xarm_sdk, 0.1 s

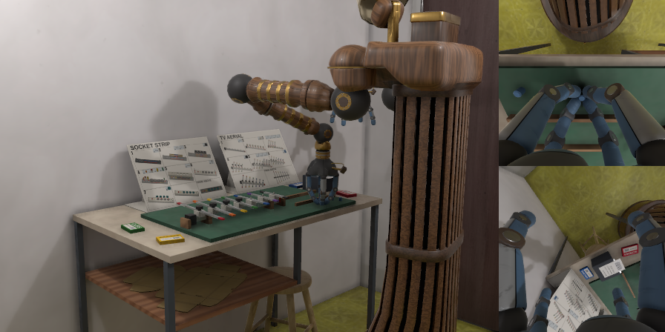R 450 -678 318, 0 0 -100, 0 100 0, 195, tips 0 -110 179, 109 0 179, 0 109 179, -109 0 179. L 347 -122 35, 0 0 -100, -51 86 0, 12, tips 0 16 179, 16 0 180, 0 -17 179, -16 0 180. Base. Camera -612 1918 573, 53 -83 -17, -84 -54 0
right.set_servo_cartesian([450.3, -677.7, 317.9, 179.9, -0.1, 180.0])
right.set_gripper_position(850)
right.move_thumb(0.0, -109.6, 178.9)
right.move_index(109.4, 0.0, 179.0)
right.move_middle(0.0, 109.4, 179.0)
right.move_ring(-109.4, 0.0, 179.0)
left.set_servo_cartesian([347.3, -121.6, 34.9, -179.9, 0.0, -149.5])
left.set_gripper_position(54)
left.move_thumb(0.0, 15.5, 179.0)
left.move_index(15.7, -0.3, 179.7)
left.move_middle(0.0, -16.5, 179.1)
left.move_ring(-16.0, -0.3, 179.5)
base.move(0.0, 0.0, 0.0)

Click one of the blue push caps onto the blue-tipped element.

right.set_servo_cartesian([450.4, -677.6, 317.9, 179.9, 0.0, 180.0])
left.set_servo_cartesian([347.4, -121.5, 35.2, -179.9, 0.0, -149.5])
left.set_gripper_position(0)
left.move_thumb(0.0, 14.5, 179.0)
left.move_index(13.7, -0.3, 178.7)
left.move_middle(0.0, -15.5, 179.1)
left.move_ring(-14.0, -0.3, 178.5)
base.move(0.0, -0.1, 0.0)
